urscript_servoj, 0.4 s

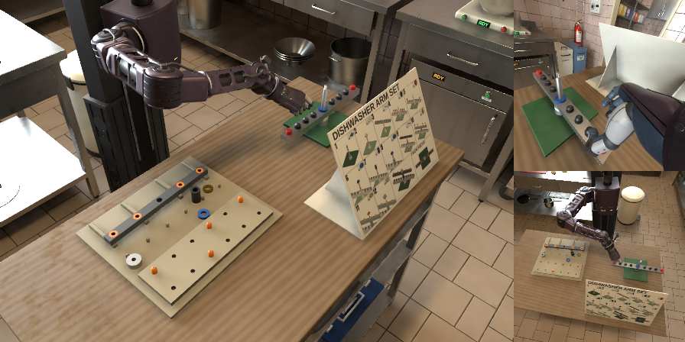R joints 100 28 -106 103 61 -38 91, 533 70 142, -8 49 -87, 97 22 4, 27, tips 13 12 91, 13 67 91, 5 36 62, -8 34 56, -18 33 50. Torso joints 672. Base. Camera 987 -953 913, -36 64 -68, 86 51 1
servoj([1.7426, 0.4873, -1.8549, 1.7991, 1.0657, -0.6615, 1.5809])
rq_move(170)
set_thumb([0.013, 0.012, 0.091])
set_index([0.013, 0.067, 0.091])
set_middle([0.005, 0.036, 0.062])
set_ring([-0.008, 0.034, 0.056])
set_little([-0.018, 0.033, 0.050])
set_torso([0.672])
set_base([0.000, 0.000, 0.0000])

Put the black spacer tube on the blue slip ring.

servoj([1.8666, 0.8101, -1.9517, 1.9698, 1.3728, -0.5551, 1.1613])
rq_move(169)
set_thumb([0.012, 0.011, 0.091])
set_torso([0.669])
